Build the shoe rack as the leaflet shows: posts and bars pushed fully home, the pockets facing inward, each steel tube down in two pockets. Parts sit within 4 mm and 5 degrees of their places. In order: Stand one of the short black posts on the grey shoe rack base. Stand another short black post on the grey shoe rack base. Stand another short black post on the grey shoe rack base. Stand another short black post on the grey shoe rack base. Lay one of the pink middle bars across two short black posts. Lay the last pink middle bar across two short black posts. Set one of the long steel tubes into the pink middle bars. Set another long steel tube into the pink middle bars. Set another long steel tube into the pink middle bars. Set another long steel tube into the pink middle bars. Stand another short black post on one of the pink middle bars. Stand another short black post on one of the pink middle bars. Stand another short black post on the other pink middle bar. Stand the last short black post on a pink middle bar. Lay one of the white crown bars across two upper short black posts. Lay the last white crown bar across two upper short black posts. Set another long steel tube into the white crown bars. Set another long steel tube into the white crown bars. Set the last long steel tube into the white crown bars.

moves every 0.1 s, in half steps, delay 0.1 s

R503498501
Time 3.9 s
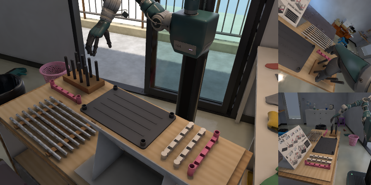C535 R455625517499600500438500421096t515488623i521606624m504606625r487607622l472604602e475561618

hold
Ri501500500r500489501l500498501
Ri502500500m501500500r500458494l502476507
R504500498m502500500r502437467l506446496
Rm502500500r503452448l507440467
Ri501500500l505464455
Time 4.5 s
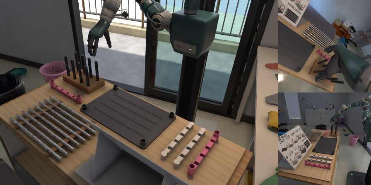C535 R455625517500600500438500421096t515488623i523605624m505606625r489548600l476560604e475561618

Rl501491467
Rl500501486
Ri500498501r500500495l500501495
R503498501t500506501i500491501m500494500l500501497
R503496501t500511501i500486501m500488500
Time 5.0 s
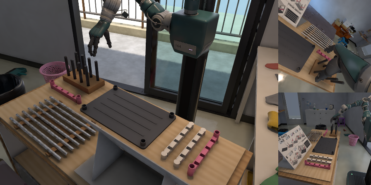C535 R455625517500600500438500421096t515488623i524604625m506606625r490540568l479539561e475561618

Rt500512501i500488500m500488500
Rt500512500i500490500m500488500
Rt500512500i500489500m500488500
Rt500513500i500489500m500488500
Rt500512500i500489500m500488500
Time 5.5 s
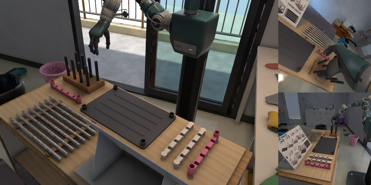C535 R455625517500600500438500421061t515508624i524583626m506586625r490540566l478539560e475561618

Rt500511500i500495500m500489500
R504498500t500503500i500495500m500495500
R506498499t500502500m500497500
Rt500499500
R504498500t500507499i500496499m500495499r500500499l501500499
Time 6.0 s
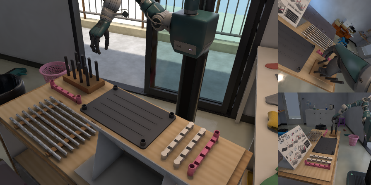C535 R455625517500600500438500421040t515518624i524573626m506574625r490540566l478539560e475561618

Rt500502500i500500499m500499500r500501500l501500500
Rt500504500i500498500m500498500
Rt500499500i500502500m500502500
R501498502t500499500
R496496506498504501500
R488494512498506501500
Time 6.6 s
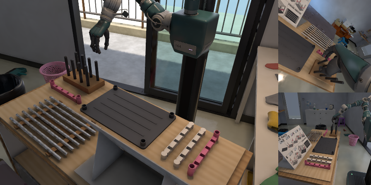C535 R455624517500600500438500421036t515521624i524573625m506573625r490541566l479539560e475561618

R483494519498510501500
R476492524496512500500
R472492531496514500500
R468492535495516498500
R465494538495520498500e500540538
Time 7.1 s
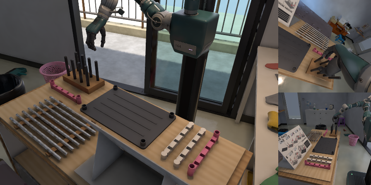C535 R449623523500600497430497428037t515521624i524573625m506573625r490541566l479539560e476565624

R463496539495520498500e498548538
R464500541494520496500e498552534
R466504540493522494500e498556534
R469508537492522493500e494562529
R471512531494520492500e490566525
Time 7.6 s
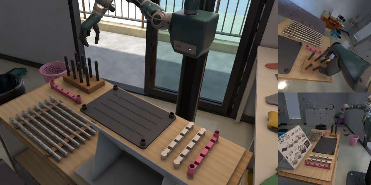C535 R439623533503599490418496442037t515521624i524573625m506573625r490541566l479539560e476577633

R474518525496518491500e486570518
R477522517496516491500e484570508
R484522508496514491500e480570500
R488522499498512490500e476566491
R492520488498510492500e474558481
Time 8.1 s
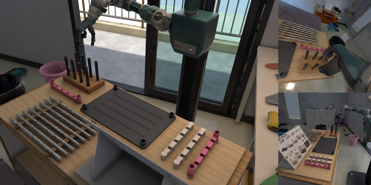C535 R433628538509598484411501455037t515521624i524573625m506573625r490541566l479539560e472594636

R495520480500506491500e470552474
R498516472501504493500
R502508466503504496500
R505504463506502499500
R506498460507500501500
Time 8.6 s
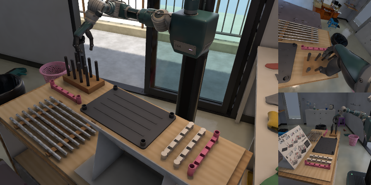C535 R432632532515598484409507460037t515521624i524573625m506573625r490541566l479539560e465608629

R506492457508500503500
R507486459507500506500e472504449
R508482461508500507500
R509476467509500509500
R510478469509500509500
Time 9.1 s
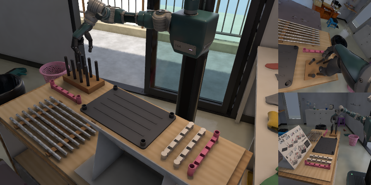C535 R433630522511599491409507460037t515521624i524573625m506573625r490541566l479539560e456613614

R506476471509502509500
R506476475507502510500
R506476480507502510500
R507476486506502508500
R506480489505502506500
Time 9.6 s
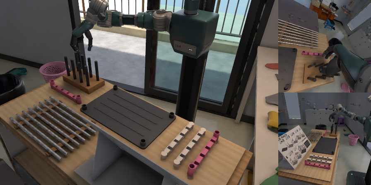C535 R433624515503600498408502462037t515521624i524573625m506573625r490541566l479539560e452614600

R503484492503502507500
R504490494503500505500
R504494498
hold
hold
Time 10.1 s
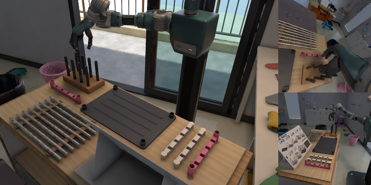C535 R433621514499600500407499462037t515521624i524573625m506573625r490541566l479539560e451614595

R503520501
R503542501
R503564501
R503568501
R501558502
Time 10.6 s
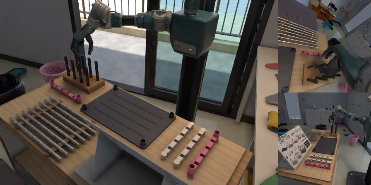C535 R433631514500600500407500462037t515521624i524573625m506573625r490541566l479539560e452616598

R502540504
R503524501
R503514501
hold
hold
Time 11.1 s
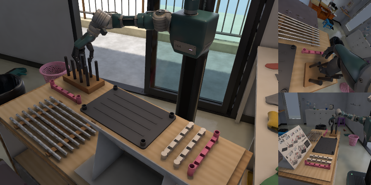C535 R433639514499600500407499462037t515521624i524573625m506573625r490541566l479539560e453618602

hold
R504514500499502498500t500505500i500496500m500496500
R505530497
R505542497m500496500
R504542498t500504500i500497500m500496500
R504536500i500497500m500496500
